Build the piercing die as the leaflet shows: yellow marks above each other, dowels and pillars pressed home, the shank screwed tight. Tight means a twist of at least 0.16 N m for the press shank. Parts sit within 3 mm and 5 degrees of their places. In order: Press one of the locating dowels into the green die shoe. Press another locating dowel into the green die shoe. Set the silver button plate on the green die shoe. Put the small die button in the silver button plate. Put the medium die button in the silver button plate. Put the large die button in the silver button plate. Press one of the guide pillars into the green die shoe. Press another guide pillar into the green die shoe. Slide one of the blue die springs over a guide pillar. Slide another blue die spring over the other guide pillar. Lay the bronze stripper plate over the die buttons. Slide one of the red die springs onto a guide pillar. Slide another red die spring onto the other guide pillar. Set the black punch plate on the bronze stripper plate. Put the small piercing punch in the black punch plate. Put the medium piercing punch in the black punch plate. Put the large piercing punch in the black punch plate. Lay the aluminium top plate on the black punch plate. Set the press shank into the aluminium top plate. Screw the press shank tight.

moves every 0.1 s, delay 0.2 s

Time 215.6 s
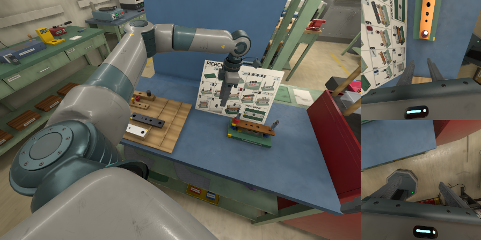C549 R617607252500600500574500433128e652576184 L547617381501600500497500400044e458546379 E542548

Re500499501 L429508528500479500500e438505493
L428509528500479500500e439506490
L428510528500479500500e442508488
L428511529500479501500e445509486
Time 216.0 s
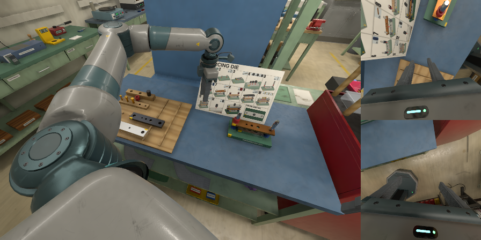C549 R617607252500600500574500433128e652575184 L526618391501600500519500402044e438547377 E542548

L429510529500480501500e448507484
L429509529500479501500
L429509529500479500500
L429509529500479500500
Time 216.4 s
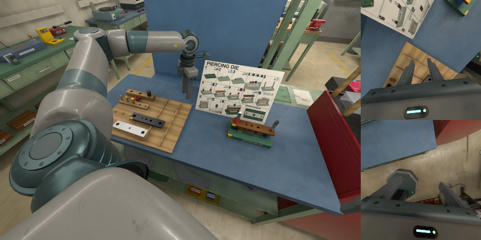C549 R617607252500600500574500433128e652576184 L501623401500600500543500410044e421550372 E542548

L429510529500479500500
L429510529500479501500
L429510529500479501500
L429510528501479501500
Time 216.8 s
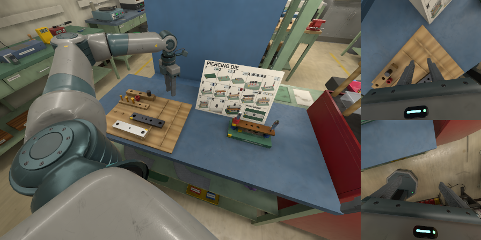C549 R617607252500600500574500433128e652576184 L482625410501600500560499420044e407553366 E542548

L429509528501480501500
L429509528501480501500
L429509529501480500500
L432510528501480500500
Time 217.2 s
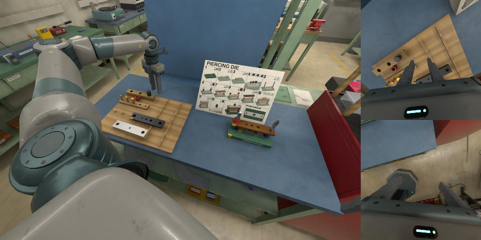C549 R617607252500600500574500433128e652576184 L461629419500600500576500435044e398554360 E542548

L435512526500480500500
L443515522500482501500
L451519519501484501500
L463524514501489501500
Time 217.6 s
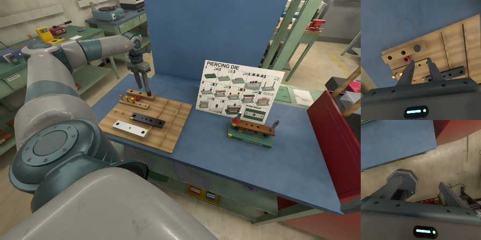C549 R617607252500600500574500433128e652576184 L440633428501600499588499453044e393556357 E542548

L473526510501492501500
L484524505
L492518502
L497511500
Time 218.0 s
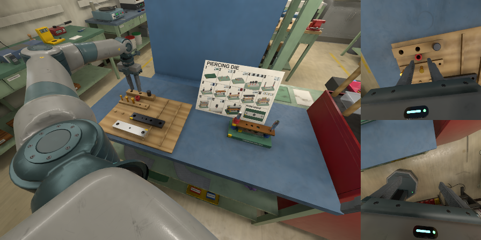C549 R617607252500600500574500433128e652576184 L429640433500600499593500464044e394557357 E542548

hold
hold
hold
hold
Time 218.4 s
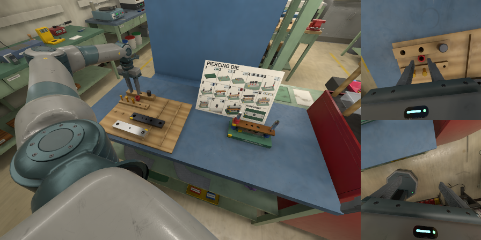C549 R617607252500600500574500433128e652576184 L427644434500600500594500465044e394558357 E542548

hold
hold
L501498498
L502498498
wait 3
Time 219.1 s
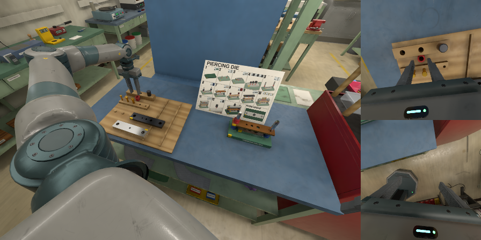C549 R617607252500600500574500433128e652576184 L428644433500600500594500465044e394558357 E542548

L500498498
hold
hold
L500498499
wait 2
L500502499e503498503
L501507499e503498503
L501516499
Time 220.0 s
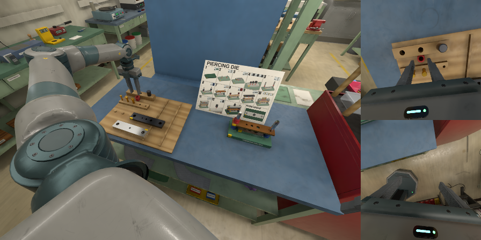C549 R617607252500600500574500433128e652576184 L428644433500600500594500465044e394558357 E542548

L501522499
L500526498
L500525498
L500520498
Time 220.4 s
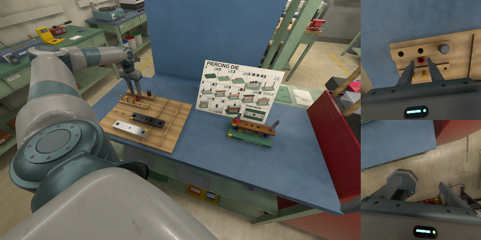C549 R617607252500600500574500433128e652576184 L428650433500600500594500465044e395558358 E542548

L500514499
hold
L500503499
hold
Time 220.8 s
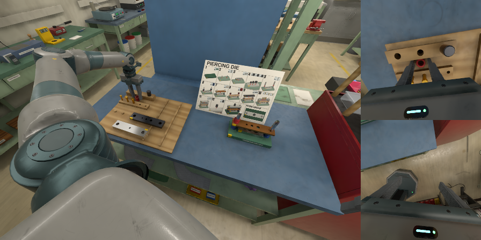C549 R617607252500600500574500433128e652576184 L428656433500600500594500465044e397559359 E542548

hold
hold
L500498498500500500460
L500498498500500500460
L500498498500500500467
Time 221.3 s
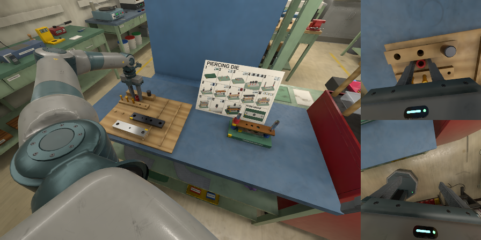C549 R617607252500600500574500433128e652576184 L428657433500600500594500465033e397559359 E542548

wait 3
L500492499
L500483499
L500470499
L502458498
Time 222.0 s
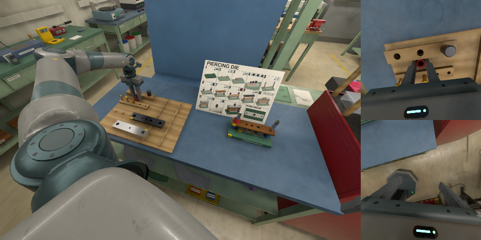C549 R617607252500600500574500433128e652576184 L428656433500600500594500465030e396559359 E542548

L509453495500503500500
L519452491500506500500
L533458485500510500500
L545465480500513500500
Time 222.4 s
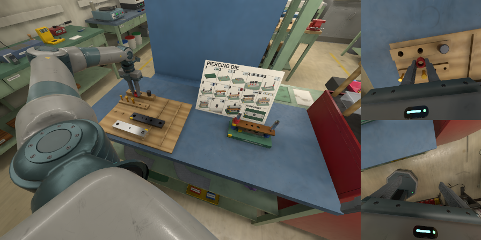C549 R617607252500600500574500433128e652576184 L429644433500600500593500464030e394557357 E542548

L557473475500515500500
L565480472500516500500
L569484470499517500500e519494514
Re500499500 L571487469499517500500e524493517
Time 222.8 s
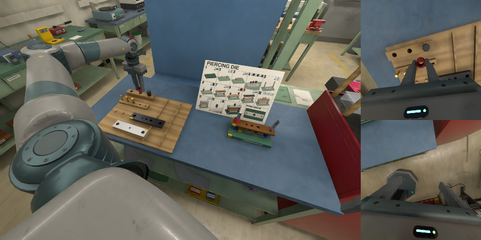C549 R617607252500600500574500433128e652576184 L443634427500600501588501452030e395555358 E542548

L572488468499517499500
L572490468500517499500
L572489468500517499500
L572489468500517500500
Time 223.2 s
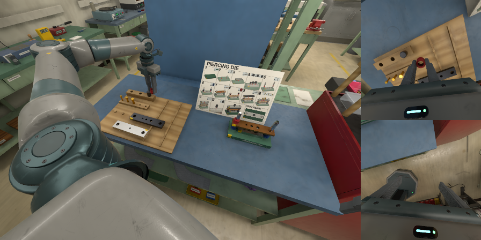C549 R617607252500600500574500433128e652576184 L465631418500600500578501437030e402554363 E542548

L572489468499517500500e543493522
L571490468499517500500
L572489469499517500500
L572489469500517499500
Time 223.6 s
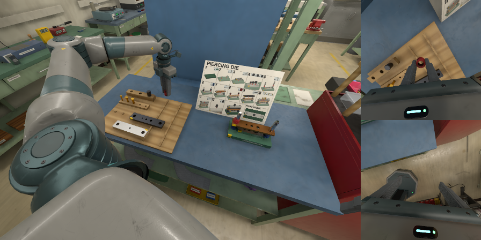C549 R617607252500600500574500433128e652576184 L487628409500600500565501424030e414552369 E542548

L572489469500517499500
L571490468500517499500e558493517
L571490468500517500500e561492515
L571489469500517500500e565491513
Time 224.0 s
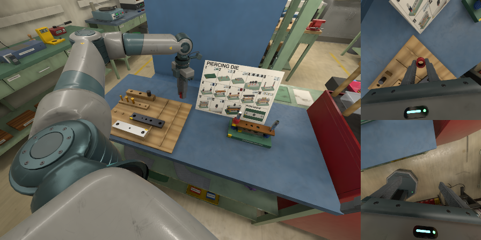C549 R617607252500600500574500433128e652575184 L509625399500600500550500413030e429550375 E542548

L571489469500517500500e566493510
L572489469500517499500e568494507
L571490469500517499500e570496504
L571490469500517499500e570494500
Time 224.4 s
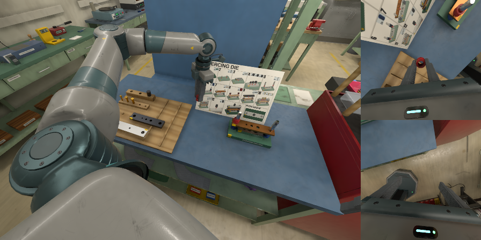C549 R617607252500600500574500433128e652576184 L531622390499600500533500406030e449548379 E542548

L571490468500517499500
L571490468500517499500
L571489469500517499500
L571489469500517499500
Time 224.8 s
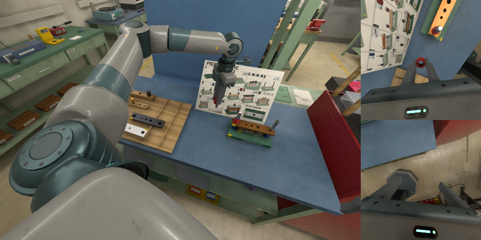C549 R617607252500600500574500433128e652575184 L553619381500600500516500401030e470545378 E542548

L571490469500517499500
L571490469501517499500
L571489469501517499500
L571489469501517499500
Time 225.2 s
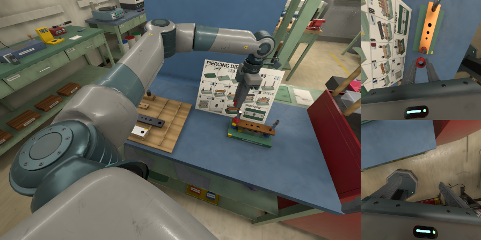C549 R617606252500600500574500433128e652575184 L575615371500600499497499400030e492544373 E542548

L568491470501516499500
L565494472500516499500
L557499475500514499500
L548505479500512499500
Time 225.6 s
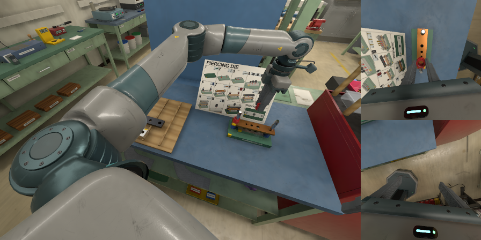C549 R617606252500600500574500433128e652575184 L596613362500600500480500402030e513544363 E542548

L536514484501509499500
L525521489501506499500
L514521494
L507518497
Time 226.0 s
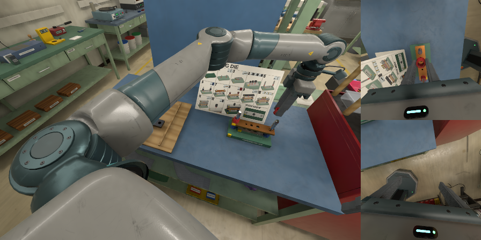C549 R616606252500600500574500433128e651575184 L611615356500600499467499405030e527547354 E542548

hold
hold
L499501499
hold
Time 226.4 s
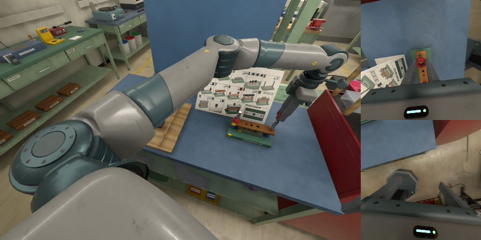C549 R616606252500600500574500433128e651575184 L615620355500600500466500406030e529549352 E542548

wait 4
L497499500
L496499501
hold
hold
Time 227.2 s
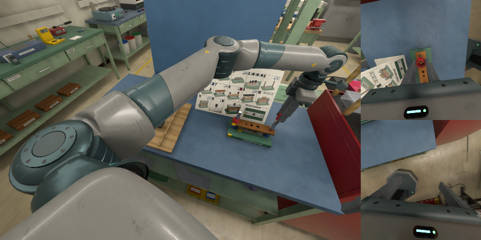C549 R617606252500600500574500433128e651575184 L615621354500600500466500406030e528550353 E542548

hold
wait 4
L498503500
L499507500
L499511500
